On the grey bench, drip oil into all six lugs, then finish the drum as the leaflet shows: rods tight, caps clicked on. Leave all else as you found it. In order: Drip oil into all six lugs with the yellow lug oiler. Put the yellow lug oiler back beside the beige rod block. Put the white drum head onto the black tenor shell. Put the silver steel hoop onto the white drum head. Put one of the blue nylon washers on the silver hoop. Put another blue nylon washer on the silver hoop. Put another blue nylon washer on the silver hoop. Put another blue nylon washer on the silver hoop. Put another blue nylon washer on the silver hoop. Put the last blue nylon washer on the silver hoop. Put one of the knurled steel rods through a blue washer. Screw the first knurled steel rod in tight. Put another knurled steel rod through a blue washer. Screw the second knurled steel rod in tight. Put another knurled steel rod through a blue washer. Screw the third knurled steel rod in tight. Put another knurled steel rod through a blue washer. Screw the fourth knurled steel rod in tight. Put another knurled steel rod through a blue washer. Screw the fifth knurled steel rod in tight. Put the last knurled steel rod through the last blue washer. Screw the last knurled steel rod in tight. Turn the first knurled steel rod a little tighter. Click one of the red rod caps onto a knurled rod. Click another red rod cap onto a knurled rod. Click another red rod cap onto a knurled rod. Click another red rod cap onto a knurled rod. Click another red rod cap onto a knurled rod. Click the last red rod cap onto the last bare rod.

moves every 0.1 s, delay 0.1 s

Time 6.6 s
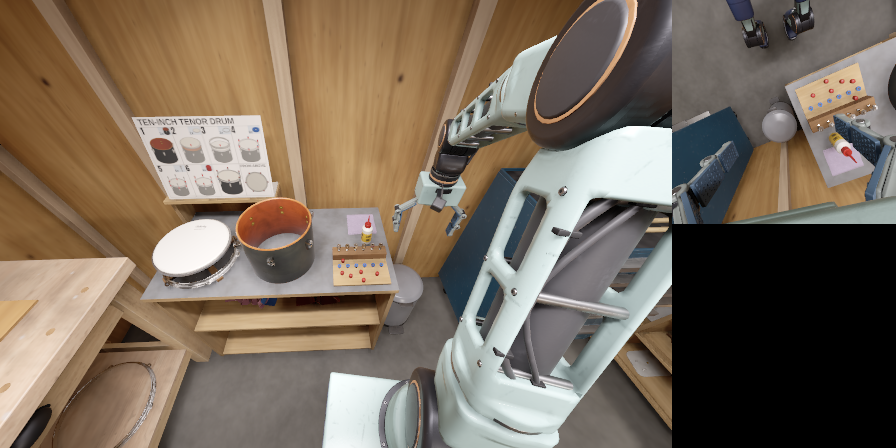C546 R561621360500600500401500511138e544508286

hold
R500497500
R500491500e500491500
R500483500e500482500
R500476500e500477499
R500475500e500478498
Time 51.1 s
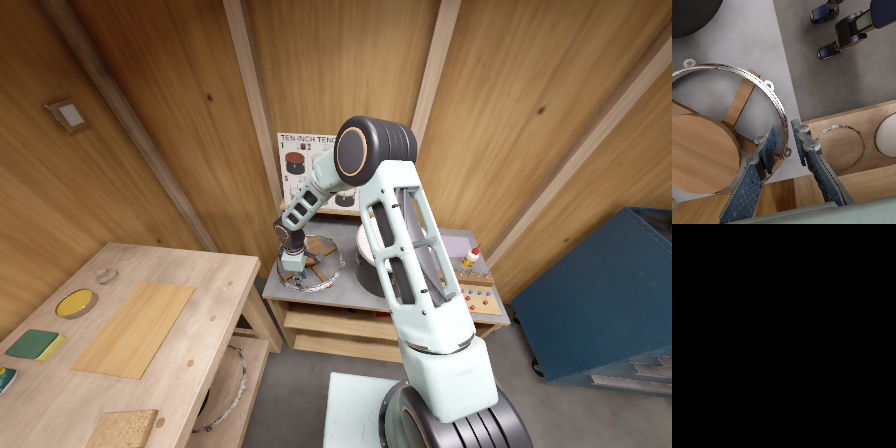C546 R468678356500600500490500401026e513541324

R499521501
R499526501
R499524501
R500522499
R500518500
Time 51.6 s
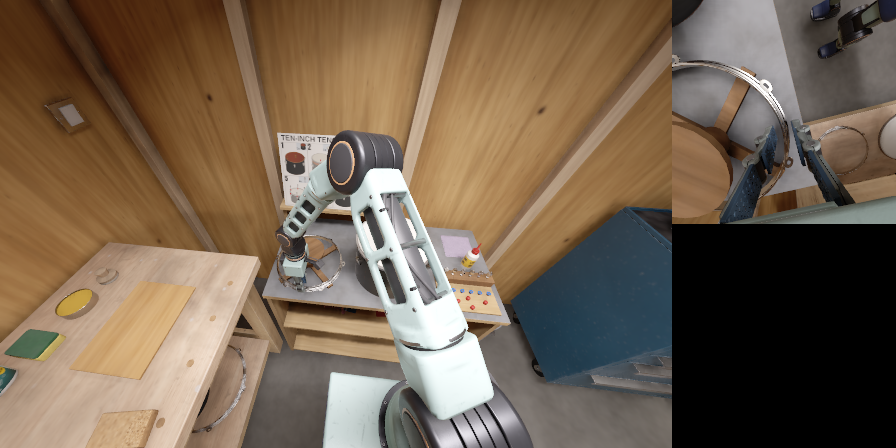C546 R467687356500600500489500401026e510547327

R500509500
R500503500
hold
R500500500500500500474
hold
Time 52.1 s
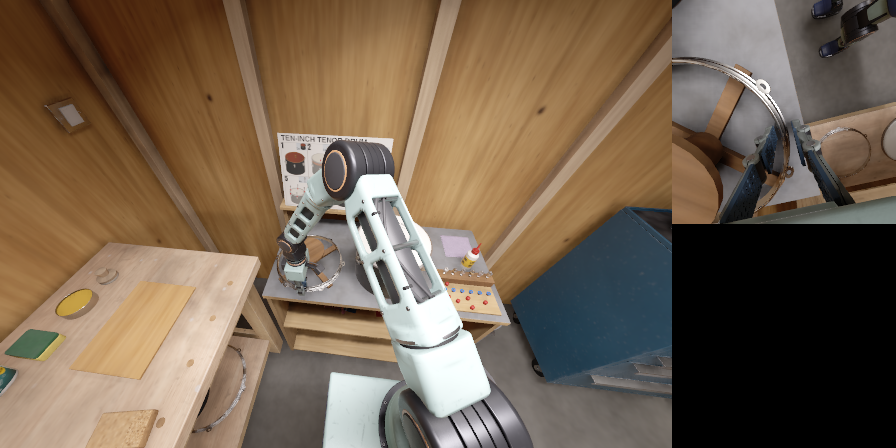C546 R467693356500600500489500401026e508551329

hold
hold
hold
hold
hold
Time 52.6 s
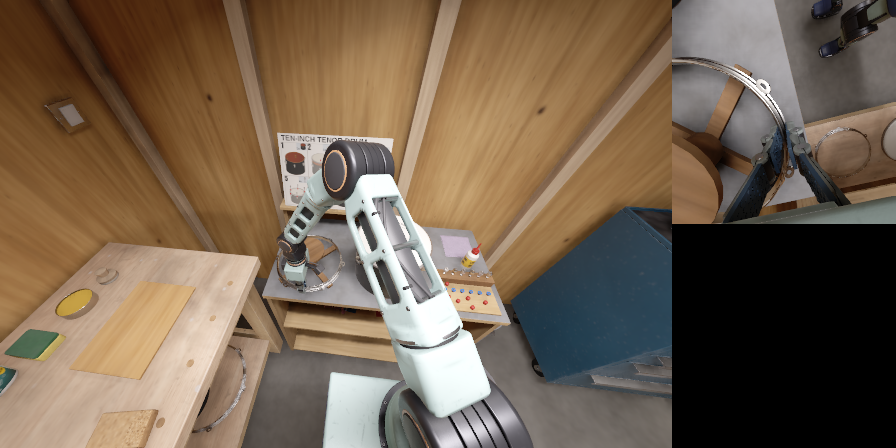C546 R467693356500600500489500401009e508551329

hold
hold
hold
R499499501
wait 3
R500493499
R500485498
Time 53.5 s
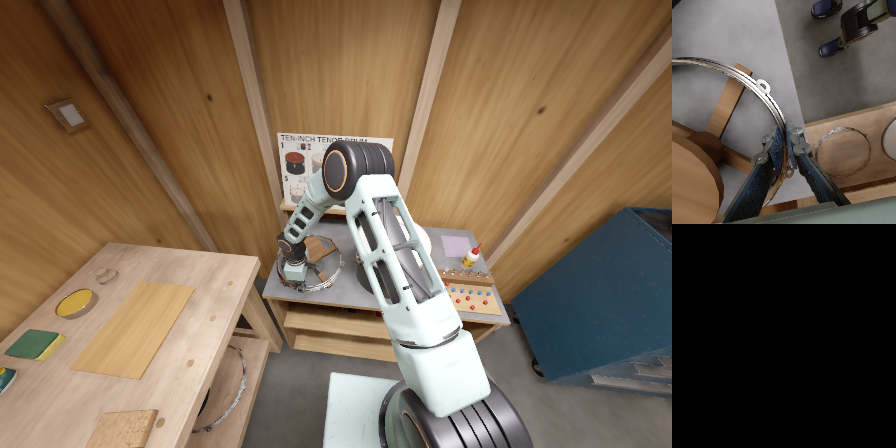C546 R467693356500600500488500401009e508551329

R500471497500501500500
R500459497501502500500
R499447496502504500500
R499441495501506500500
R499440495501507500500
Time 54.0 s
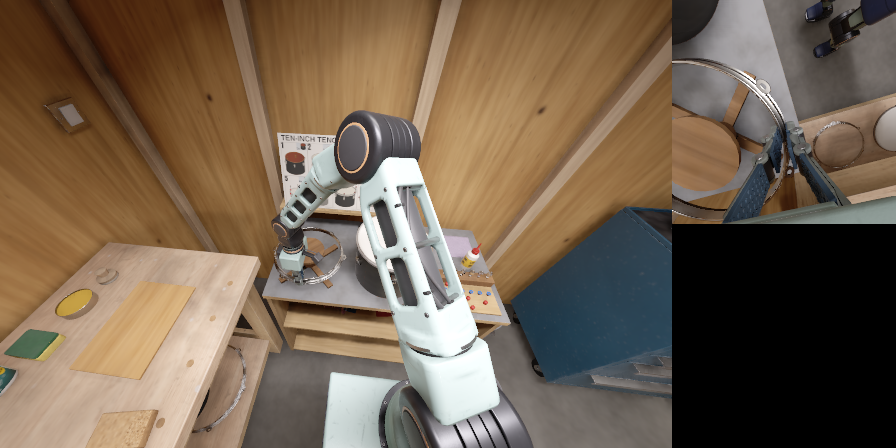C546 R467672354499600499484499401009e513538322

R500440496501507499500
R500440497501507499500
R501439499501508500500
R511444501501508500500
R523452501500507500500
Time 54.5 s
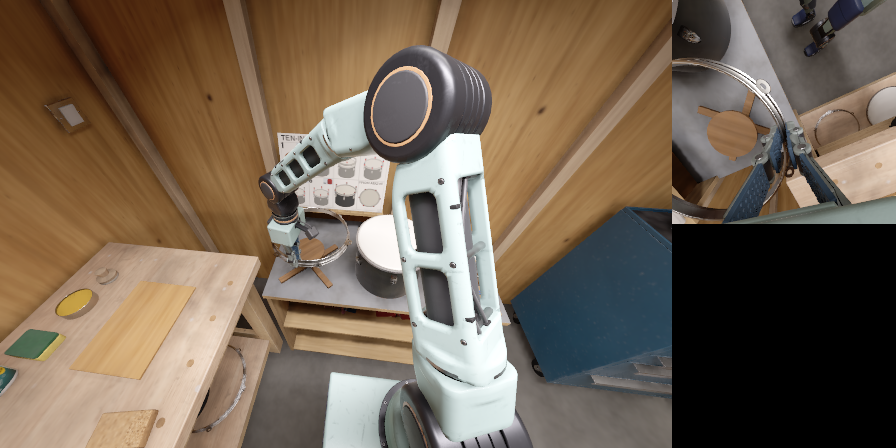C546 R467644352499600499471499404009e521521307

R540469501500507499500
R554484502501508499500
R559494502501508499500
R560496502501507499500
R560498501501508498500
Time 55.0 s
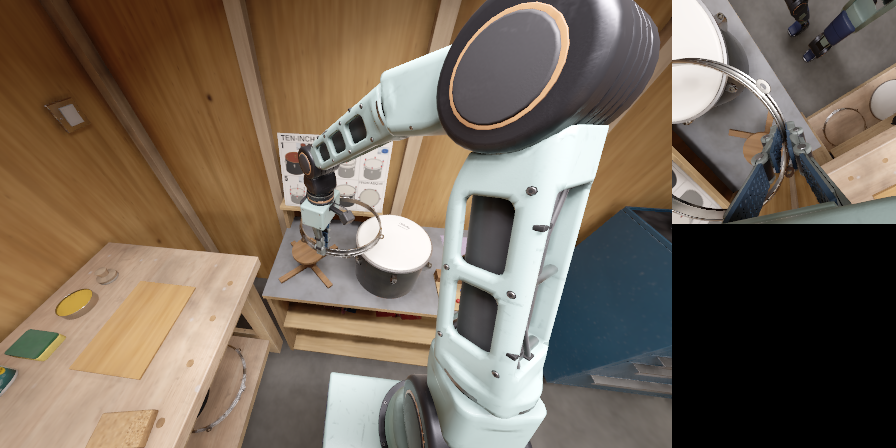C546 R493629352499600499457498410009e532511293

R561498501501508498500
R560498501501508499500
R559499502501507499500
R546507501501507498500
R533515501501506498500
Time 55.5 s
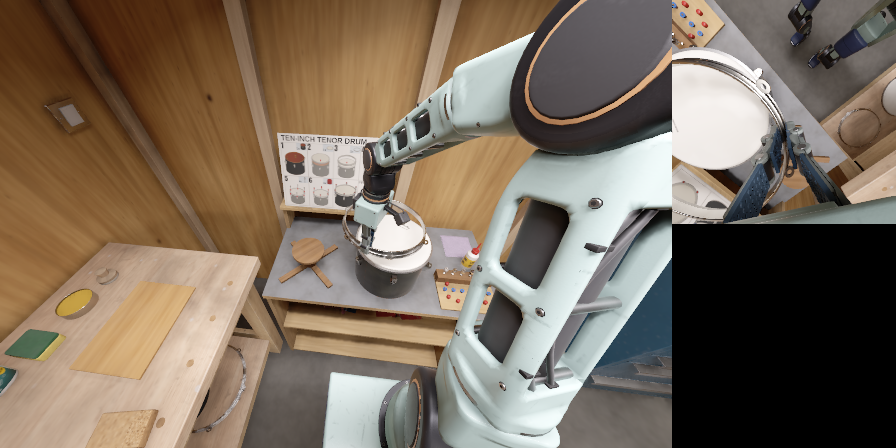C546 R524629353498600499445498417009e541508285

R515517500500504498500
R505514501
R500508500501501498500
R499502500
hold
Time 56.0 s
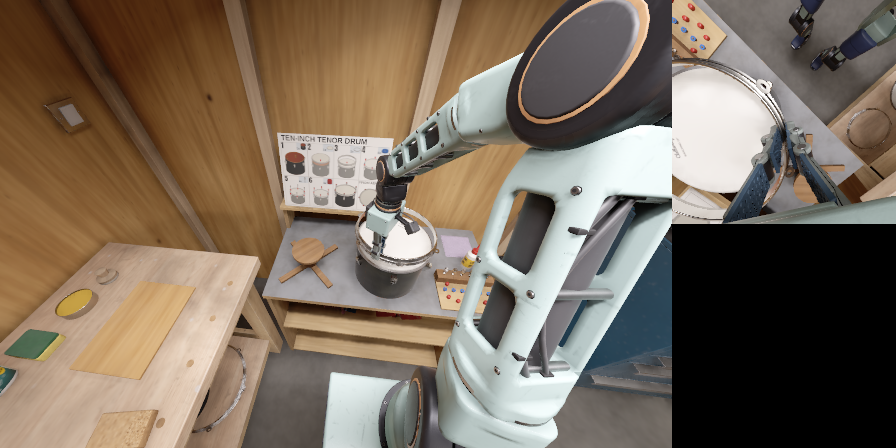C546 R531636353500600498440498420009e544510289

R500498500502500499500
R500499500
hold
R500500500
R501506499502500499500
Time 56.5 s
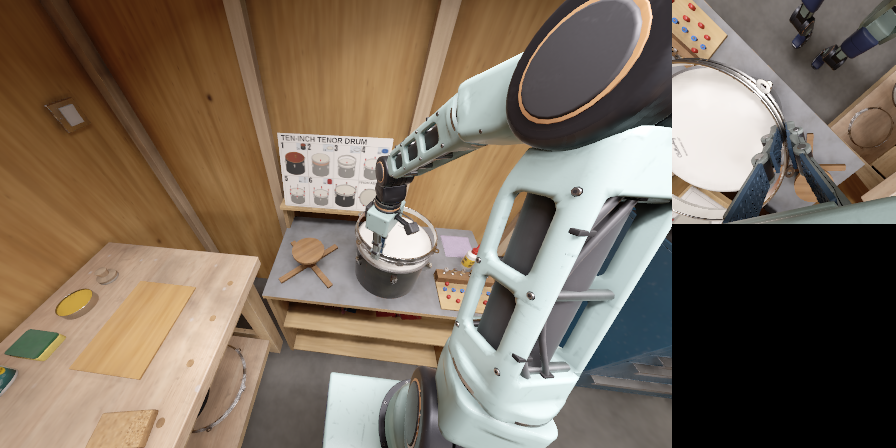C546 R530636353500600499440499420009e544509289

R501512499503500499500
R500514499
R500512500
R500511500501500498500
R500510500
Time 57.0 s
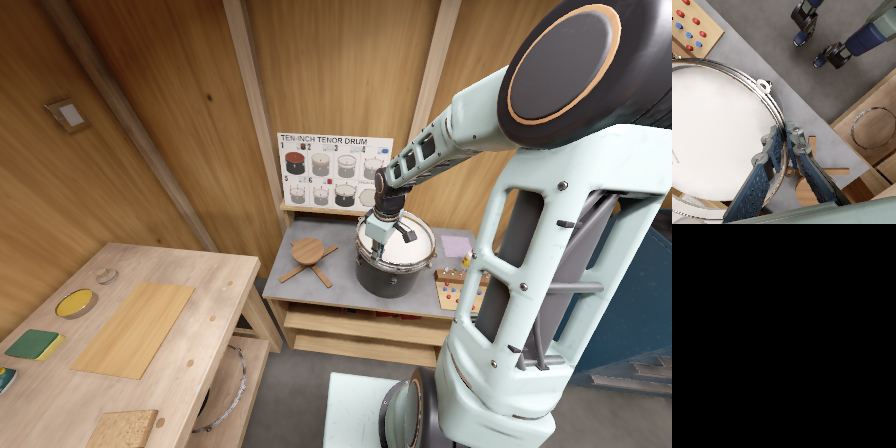C546 R531643353500600500440500420009e544511292

R500508500
R501507500501500500513
hold
hold
hold
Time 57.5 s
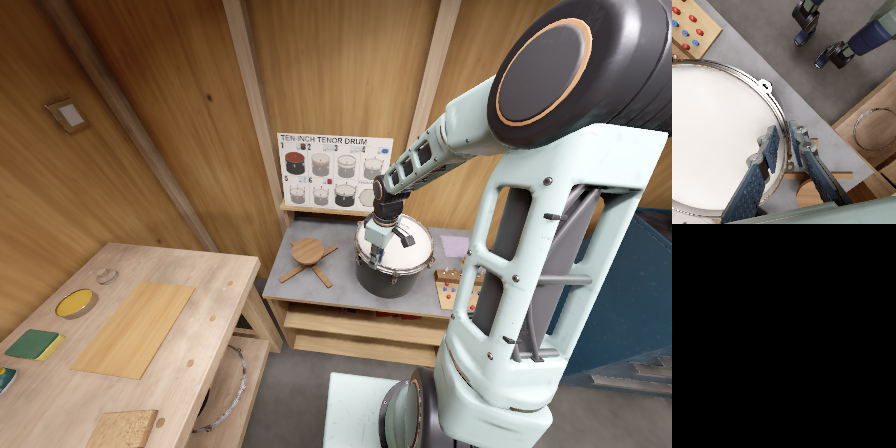C546 R531647353500600500440501420020e544512295

R500499500500500500500
R500490500
R500481500
R500476500
R500478500
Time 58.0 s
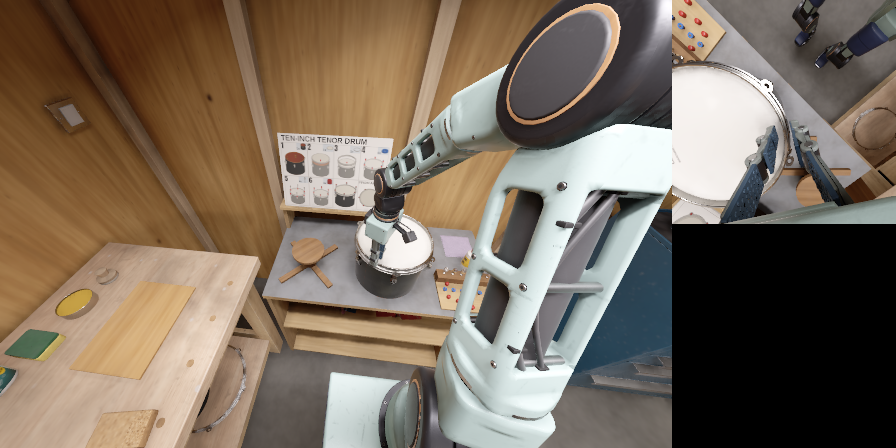C545 R531641353501600501440501420022e544511292

R500486500
hold
hold
hold
R500491500
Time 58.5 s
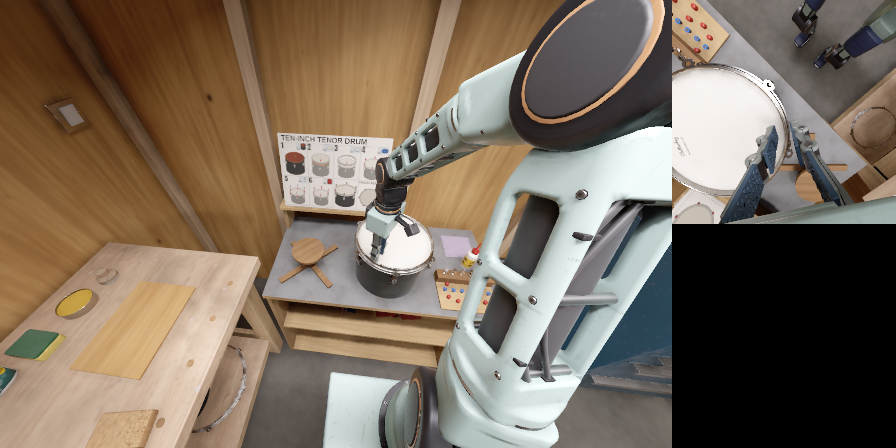C546 R531636353501600501440501420022e543509288

R502482500
R515477501500496500500
R530479501500492500500
R546493502499490500500
R555509502499489500500
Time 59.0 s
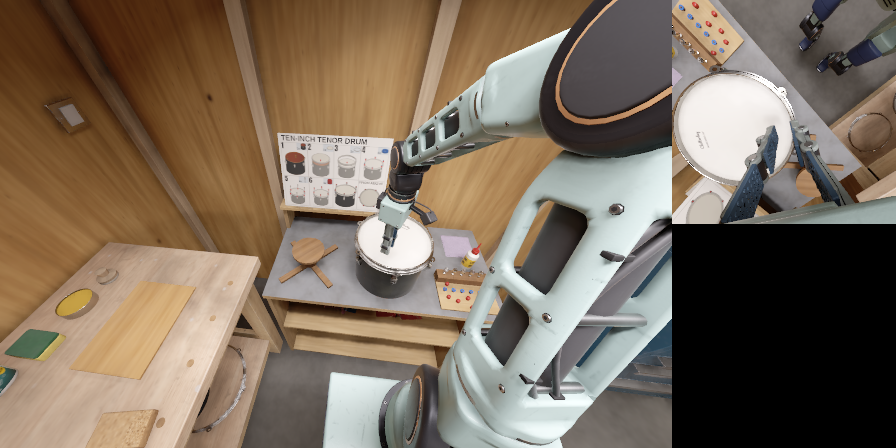C545 R540627354501600501446501416022e544507282

R559518502500488500500
R559519502500488500500e529509510
R559517502500488500500
R559518502500488499500
R556522502500489499500
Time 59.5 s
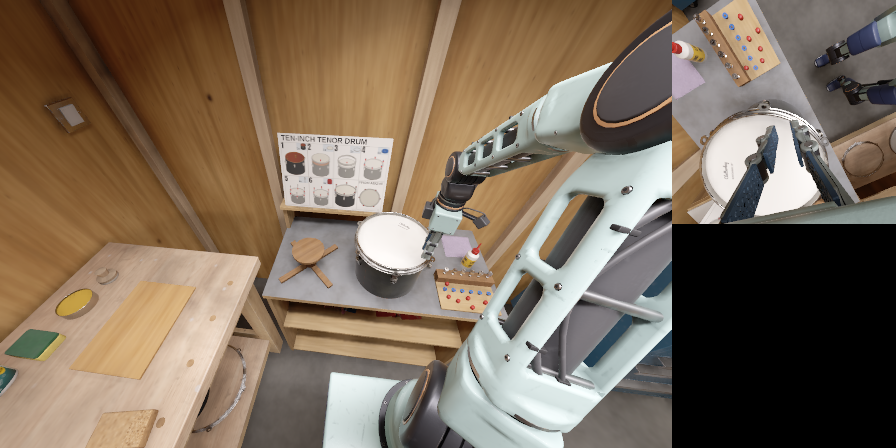C546 R571636355500600500466500406022e557511287

R551528502500489499500
R541540502501489500500
R530551501501488499500
R523556501501488499500
R520557501500489499500
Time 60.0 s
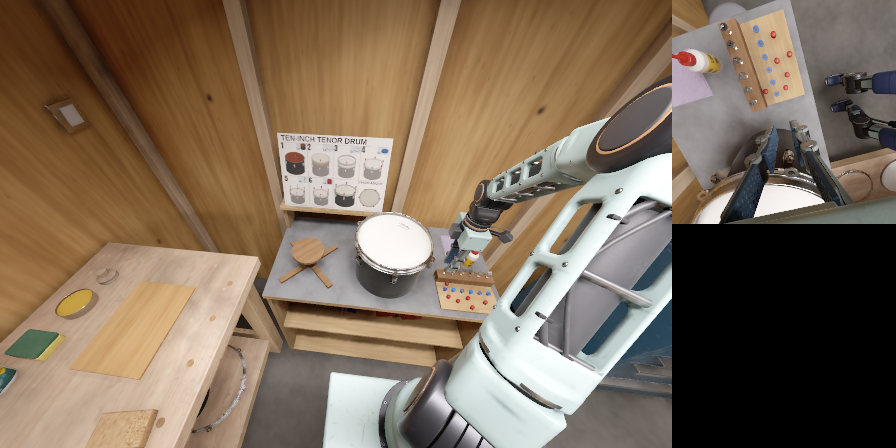C545 R593654356499600500485500401022e575523296

R518556501500489499500
R514553501501489499500
R508539501501492499500
R503526500501495499500
R499511501
